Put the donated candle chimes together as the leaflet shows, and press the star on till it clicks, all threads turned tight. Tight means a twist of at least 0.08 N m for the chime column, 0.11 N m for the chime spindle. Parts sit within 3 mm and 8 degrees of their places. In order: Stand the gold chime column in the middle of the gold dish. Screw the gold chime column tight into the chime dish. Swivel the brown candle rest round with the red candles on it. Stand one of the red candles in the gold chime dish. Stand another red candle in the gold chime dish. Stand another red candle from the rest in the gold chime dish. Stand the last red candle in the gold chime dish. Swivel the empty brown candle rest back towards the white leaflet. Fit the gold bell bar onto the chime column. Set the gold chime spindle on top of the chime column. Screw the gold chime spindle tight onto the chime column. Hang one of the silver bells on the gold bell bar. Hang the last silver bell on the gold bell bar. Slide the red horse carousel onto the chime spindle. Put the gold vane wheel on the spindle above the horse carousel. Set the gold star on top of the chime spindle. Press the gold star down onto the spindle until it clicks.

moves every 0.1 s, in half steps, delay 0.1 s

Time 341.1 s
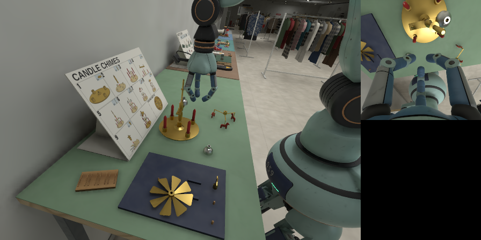C533 R520567376504600502577496564026t500479646i518511647m482511646e581450352

R544578423497456505500
R542576427497458505500
R534568441496466503500
R524562456498474500500
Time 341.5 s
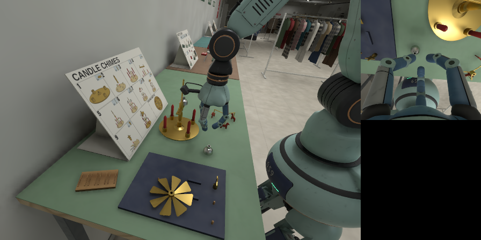C533 R528581363501600501556498583026t500479646i518511647m482511646e580450350

R513552476498486500500
R505538493
R502520500
hold
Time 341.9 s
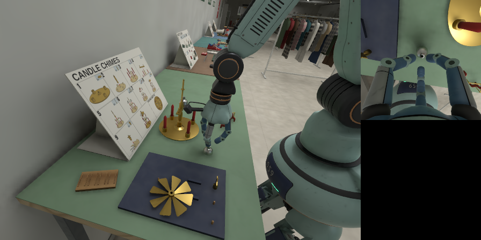C533 R530591358501600500549499587026t500479646i518511647m482511646e573453350

R500500500
hold
hold
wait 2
R501514504
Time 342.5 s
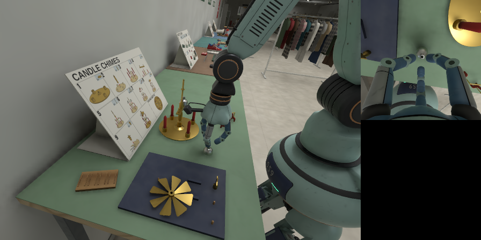C533 R530591358501600500549500587026t500479646i518511647m482511646e572454351

R503530506500500502500
R501536504
R500530502
R500518500
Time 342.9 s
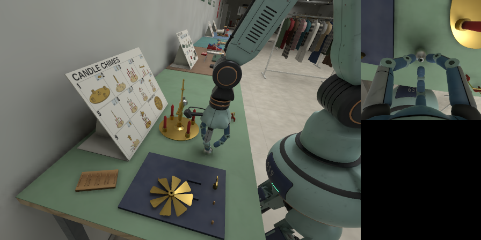C533 R530596359500600500549500587026t500479646i518511647m482511646e567456352

hold
hold
Rt500504500i496497500m504498500
hold
